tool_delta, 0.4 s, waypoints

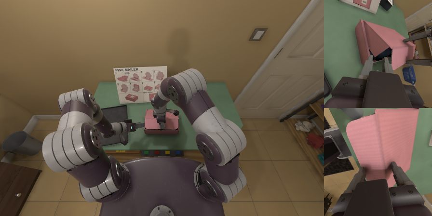R 6 692 390, 9 99 6, 2 -7 100, 76. L -139 724 380, 66 59 46, 75 -55 -38, 30. Base. Head 0 54. Camera 1604, 0 81 58, 100 0 0

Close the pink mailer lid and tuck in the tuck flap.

R500500500500500499499 L547473491499489529500 B500500500
